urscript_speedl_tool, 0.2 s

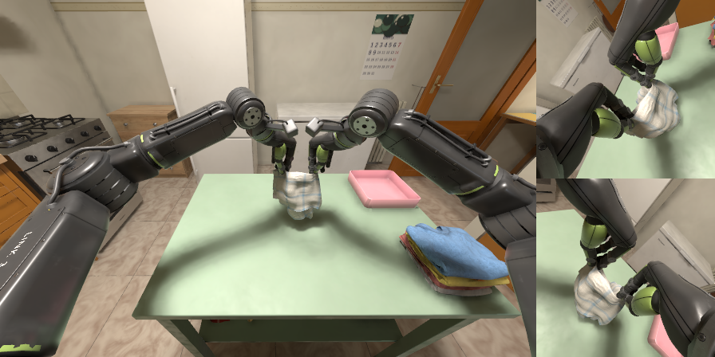R 133 282 428, -5 100 3, -27 -4 96, 0, tips 12 50 121, 22 50 126, 4 61 125, -13 49 122, -28 51 109. L 47 286 445, 5 100 1, -68 4 -73, 0, tips 15 -40 125, 21 -52 126, 5 -53 124, -12 -47 121, -28 -49 110. Base. Camera 1310, 0 58 81, 100 0 0

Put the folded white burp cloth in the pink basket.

speedl(in_tool([-0.019, 0.082, -0.017, -0.07, -0.05, -0.19]), a=5) # right
rq_move(255) # right
set_thumb([0.000, 0.000, 0.000]) # right
set_index([0.000, 0.000, 0.000]) # right
set_middle([0.000, 0.000, 0.000]) # right
set_ring([0.000, 0.000, 0.000]) # right
set_little([0.000, 0.000, 0.000]) # right
speedl(in_tool([-0.046, -0.042, -0.025, 0.11, -0.05, -0.17]), a=5) # left
rq_move(255) # left
set_thumb([0.000, 0.000, 0.000]) # left
set_index([0.000, 0.000, 0.000]) # left
set_middle([0.000, 0.000, 0.000]) # left
set_ring([0.000, 0.000, 0.000]) # left
set_little([0.000, 0.000, 0.000]) # left
set_base([0.000, 0.000, 0.00])
